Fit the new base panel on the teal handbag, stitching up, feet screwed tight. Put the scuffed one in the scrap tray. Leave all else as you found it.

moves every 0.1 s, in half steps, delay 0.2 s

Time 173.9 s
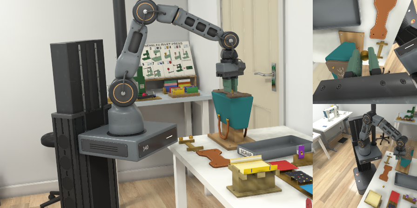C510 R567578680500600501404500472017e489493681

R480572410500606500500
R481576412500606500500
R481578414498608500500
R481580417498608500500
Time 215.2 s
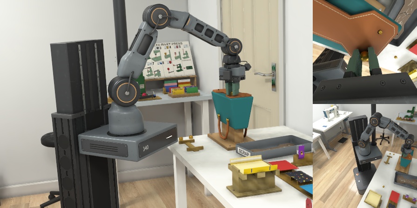C510 R574583712499600500571501429018e499498691

hold
R500500500500502498500
hold
R500500500500500498510
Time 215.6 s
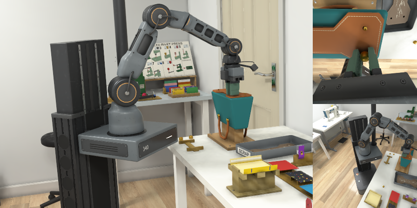C510 R574583712499600500541501409018e499498691

R500500500500498498507
R500500500498494498500
R500500500498492498500
R500500500500488498500
R500498498500466500500
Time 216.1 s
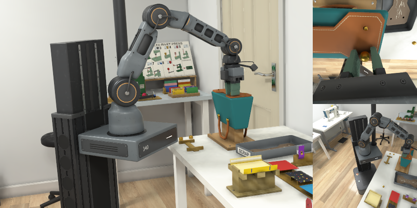C510 R574583712500600500544500410028e499498691

R500498498500440500500
R500500500500412500500
R500500500498390500500
R500500500498382500500
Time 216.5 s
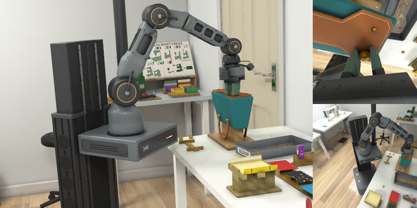C510 R574583712500600500577500437025e499498691

R500500500498382500500
R500500500498380502500
R500500500498382502500
R500500500500382500500
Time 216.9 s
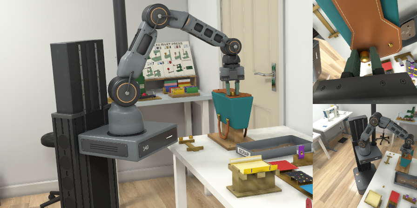C510 R574583712500600500598500520025e499498691

R500500500500382500500
R500500498498380500500
R500500500498380502500
R500500500498380502500
